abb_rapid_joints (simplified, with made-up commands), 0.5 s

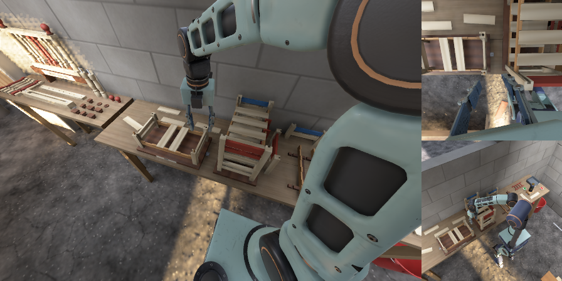R joints -37 13 13 102 -3 65 34, 332 331 309, 0 1 -100, 28 -96 -1, 60. Torso joints 405. Base. Camera -11 161 714, 57 21 -80, 35 -94 0
MoveAbsJ [-36.5,13.3,12.8,101.6,-2.9,65.1,34.1], v10, fine, tool0;
g_MoveTo 59.7;
Set_torso [405.3];
Set_base [0.0,0.0,0.0];

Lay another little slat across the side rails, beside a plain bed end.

MoveAbsJ [-27.1,9.0,7.9,103.9,-1.2,67.1,21.0], v300, fine, tool0;
Set_base [-0.1,0.0,0.0];
